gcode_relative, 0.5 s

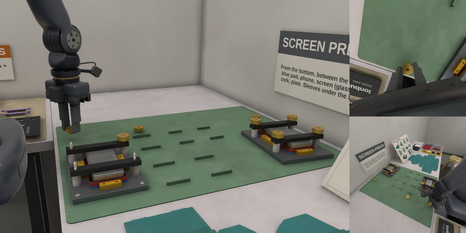R 280 172 41, 0 1 -100, 61 -79 -1, 27. Base. Camera 236 -635 320, 37 88 -31, 92 -38 1

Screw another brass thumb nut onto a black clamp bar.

G91 G1 X-5.8 Y-109.6 Z35.9 A-0.4 B-0.2 C43.9 S21.9
